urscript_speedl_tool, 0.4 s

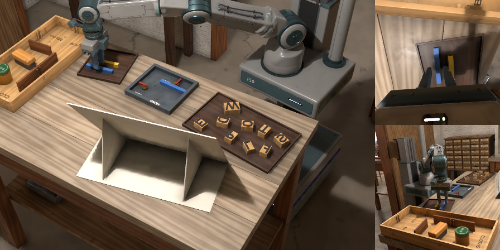R -339 1183 1487, 0 100 0, 37 0 93, 29. Camera 1224, -1 71 70, 100 2 0

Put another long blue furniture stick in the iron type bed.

speedl(in_tool([0.001, 0.001, 0.025, 0.01, 0.00, 0.01]), a=5)
rq_move(255)
